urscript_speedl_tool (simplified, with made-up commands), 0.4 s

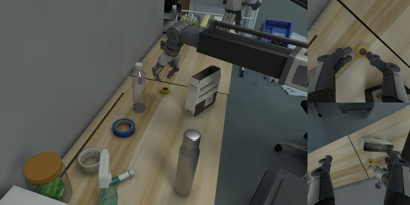R 292 324 867, 0 100 0, -62 0 -78, 126, tips 0 -75 146, 12 74 147, -12 74 147. L 58 540 914, -15 94 31, 93 3 37, 33, tips 0 26 146, 12 -24 146, -12 -24 146. Camera 628, 2 60 80, 100 -3 0

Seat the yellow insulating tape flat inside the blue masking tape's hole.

right: speedl(in_tool([0.000, 0.000, 0.000, 0.00, 0.00, 0.00]), a=5)
right: rq_move(0)
right: set_thumb([0.000, 0.000, 0.000])
right: set_index([0.000, 0.000, 0.000])
right: set_middle([0.000, 0.000, 0.000])
left: speedl(in_tool([0.005, 0.002, 0.009, 0.00, 0.00, 0.00]), a=5)
left: rq_move(190)
left: set_thumb([0.000, 0.000, 0.000])
left: set_index([0.000, 0.000, 0.000])
left: set_middle([0.000, 0.000, 0.000])
